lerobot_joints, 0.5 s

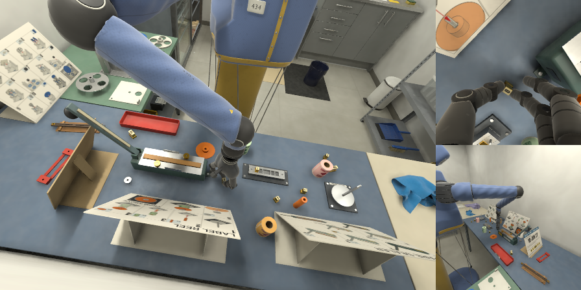R joints 94 27 -124 110 -59 -8 -50, 657 -114 35, 1 -1 -100, -77 -63 0, 23, tips 0 -19 177, 15 39 178, -15 14 178. Torso joints 850. Base. Camera 1020 -214 825, -57 8 -82, -2 99 11
{"j1.pos": 93.9, "j2.pos": 27.5, "j3.pos": -123.5, "j4.pos": 109.7, "j5.pos": -59.1, "j6.pos": -7.6, "j7.pos": -50.0, "grip.pos": 15, "thumb_x.pos": 0.0, "thumb_y.pos": -18.9, "thumb_z.pos": 176.8, "index_x.pos": 15.2, "index_y.pos": 38.6, "index_z.pos": 178.4, "middle_x.pos": -15.2, "middle_y.pos": 13.7, "middle_z.pos": 177.6, "t1.pos": 850.3, "forward.pos": 0.0, "left.pos": 0.0, "turn_left.pos": 0.0}

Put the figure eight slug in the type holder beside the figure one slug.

{"j1.pos": 93.9, "j2.pos": 27.5, "j3.pos": -123.5, "j4.pos": 109.7, "j5.pos": -59.1, "j6.pos": -7.6, "j7.pos": -50.0, "grip.pos": 4, "thumb_x.pos": 0.0, "thumb_y.pos": -13.3, "thumb_z.pos": 175.3, "index_x.pos": 15.2, "index_y.pos": 39.3, "index_z.pos": 177.9, "middle_x.pos": -15.2, "middle_y.pos": 4.5, "middle_z.pos": 174.4, "t1.pos": 850.3, "forward.pos": 0.0, "left.pos": 0.0, "turn_left.pos": 0.0}
